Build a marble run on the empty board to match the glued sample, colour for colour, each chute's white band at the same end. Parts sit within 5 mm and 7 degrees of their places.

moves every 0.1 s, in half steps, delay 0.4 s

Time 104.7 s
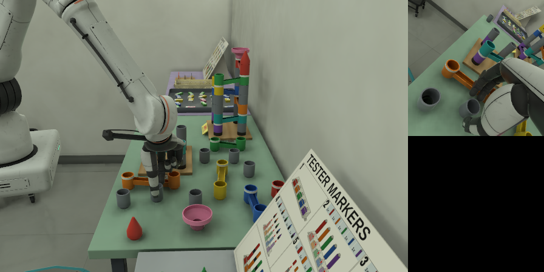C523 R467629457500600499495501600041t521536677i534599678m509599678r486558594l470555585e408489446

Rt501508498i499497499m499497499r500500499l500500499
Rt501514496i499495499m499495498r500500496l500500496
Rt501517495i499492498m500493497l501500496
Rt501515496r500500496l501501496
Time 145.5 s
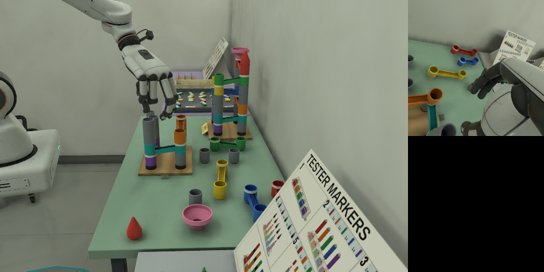C523 R468583486499600500579501438063t521524677i534608678m509609678r486557594l470555584e358474460

R553558427498492496500
R549566428498490496500
R544570434498490496500
R539570445498492496500
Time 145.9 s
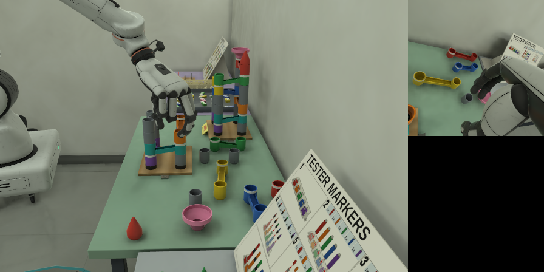C523 R481592468498600500583502445063t521524677i534608678m509609678r486557594l470555584e366474463

R530570457498494496500
R521564470500496496500
R512550483500498496500
R505536492498498496500
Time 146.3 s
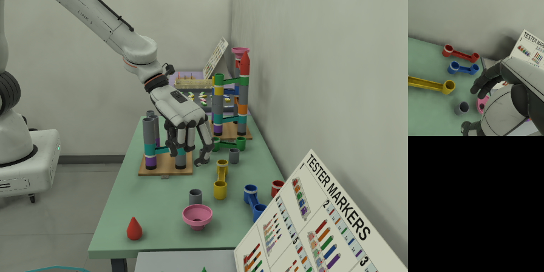C523 R492607454498600500587502451063t521524677i534608678m509609678r486557594l470555584e382476463

R500522498
hold
R498502502
hold
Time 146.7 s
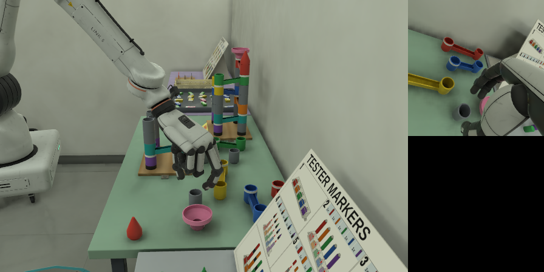C523 R495618449499600501589501454063t521524677i534608678m509609678r486557594l470555584e391479461

hold
hold
R498510500t500502500m500499500
R498522500t500506500i500496500m500495500
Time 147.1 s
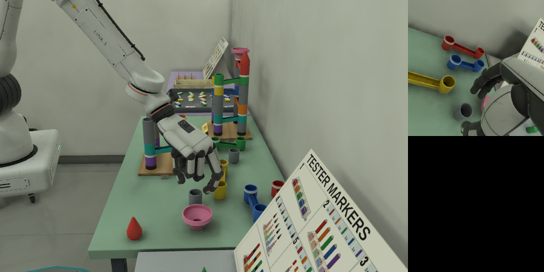C523 R495620449500600500589500454063t521524677i534608678m509609678r486557594l470555584e394480461

R498530502
R498532502t500505500i500496500m500495500
R498530502t500504500i500496500m500495500
R500522500t500504500i500496500m500495500
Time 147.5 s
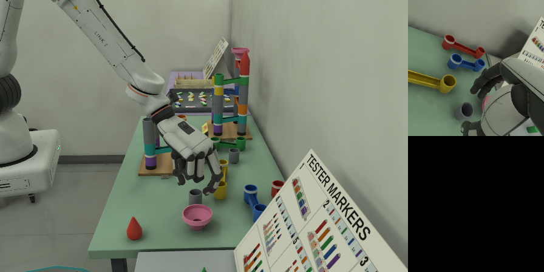C523 R495623449500600500589500454059t521526677i534607678m509607678r486557594l470555584e396481461

R500512500t500504500i500496500m500495500
R498506500t500504500i500496500m500495500
R498502500t500504500i500496500m500495500
Rt500505500i500496500m500495500
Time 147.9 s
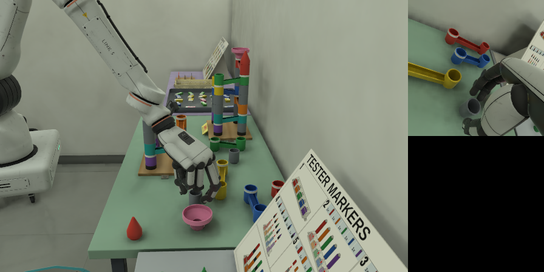C523 R495629450500600500589500454048t521532677i534602678m509601678r486557594l470555584e400483461

Rt500505500i500496500m500495500
Rt500505500i500496500m500495500
Rt500500499i500496500m499500500
Ri500496501m500501500
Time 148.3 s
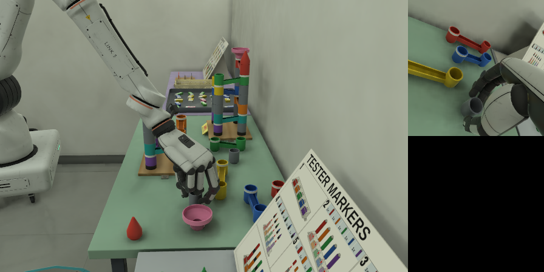C523 R495631450500600500589500454036t521537677i534596678m509593678r486557594l470555584e402484461

Ri500496501
Rt500504499i500500499m500498499
Rt501509499i499499499m500495499r500500497l500501497
Ri499499499m500496499r500500496l501500496
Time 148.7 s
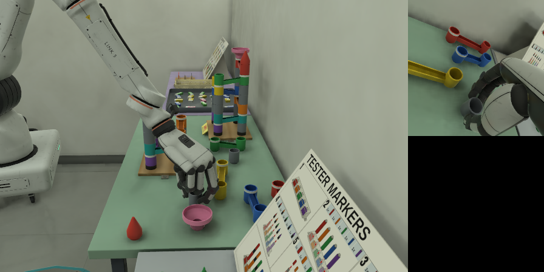C523 R495630450500600500589500454032t521538676i534592678m509592678r486557594l470555584e402484461

Ri499497499m500496499r500500496l501501496
Rt500508498i499495498m500495498r500500496l501501496
Rt500509498r500500496
Rr500501496l500501497
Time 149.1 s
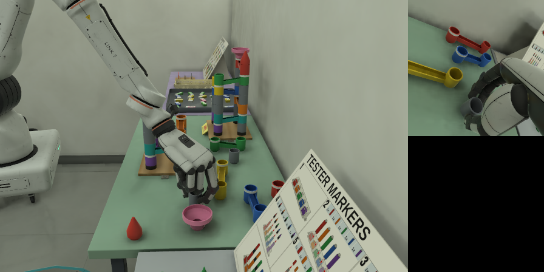C523 R495630450500600500589500454030t522540676i534592678m509591678r486557591l470556582e402484461

Ri500496499r500501496l500501497
Rr499501496l500501497
R498490502
R498474502r499501497l500501497
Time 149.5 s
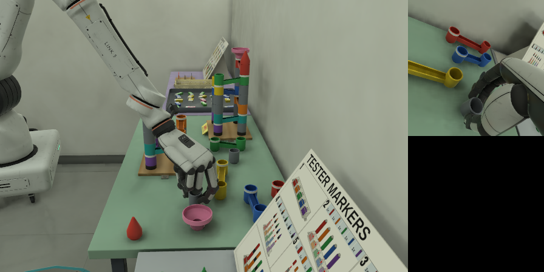C523 R495630450500600500589500454029t521540676i533592677m509591678r486558586l470557578e402484461

R495454506
R495436514
R489426531t501510498m500495498r500502499
R485424551498500502500t501512497i499495499m499494498r500502499
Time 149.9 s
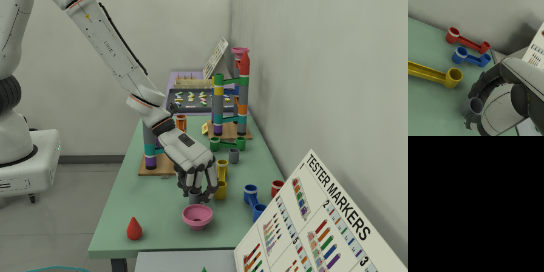C523 R495628450500600500589500454029t521540676i534591677m509591678r486558582l469559574e400483462

R482430565t501513497m499493498r500502499
R481434571498498504500t501514497i499494499
R479438574i499493498m500492497
R479442576500500504500
